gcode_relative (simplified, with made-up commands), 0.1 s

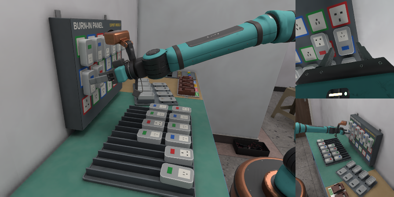R 935 -240 238, 87 -39 -31, 42 91 1, 69. Camera 927 427 437, -24 -89 -39, -97 25 4

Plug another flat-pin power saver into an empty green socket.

G91 G1 X-4.0 Y2.1 Z-2.3 A1.1 B1.6 C0.0 S68.7
